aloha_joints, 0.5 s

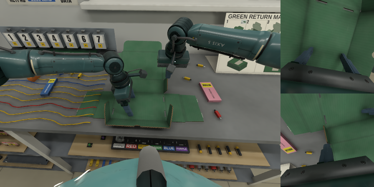R joints 94 23 -95 80 -97 80 -123, 571 -91 95, 23 1 -97, -1 100 0, 0. L joints 89 31 -102 97 94 -65 155, 461 64 17, 0 -24 -97, -100 -1 0, 90. Torso joints 254. Base. Head 3 46. Camera 108 5 443, 70 4 -71, 6 -100 0
[1.562, 0.548, -1.783, 1.697, 1.642, -1.135, 2.702, 0.82, 1.638, 0.400, -1.651, 1.393, -1.695, 1.397, -2.139, 0.00, 0.254, 0.000, 0.000, 0.000, 0.060, 0.796]

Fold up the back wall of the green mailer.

[1.537, 0.540, -1.797, 1.682, 1.631, -1.117, 2.690, 0.82, 1.662, 0.530, -1.720, 1.786, -1.892, 1.332, -1.834, 0.00, 0.253, 0.000, 0.000, 0.000, 0.059, 0.795]
